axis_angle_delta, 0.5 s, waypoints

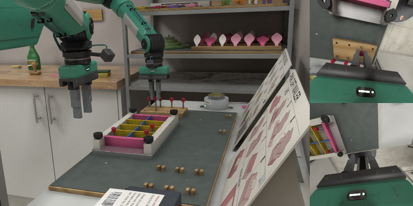R 361 -59 999, 0 0 -100, 0 -100 0, 40. L 388 450 913, 0 -1 -100, -100 0 0, 13. Base. Camera 800 -799 1231, -31 92 -25, 95 31 -4

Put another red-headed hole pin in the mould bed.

right position: 0.0 0.0 0.0
left position: -0.8 -7.4 5.4; rotation: 0.66 -0.72 0.20 0.1; gripper: 1.0
base: 0.0 0.0 0.0
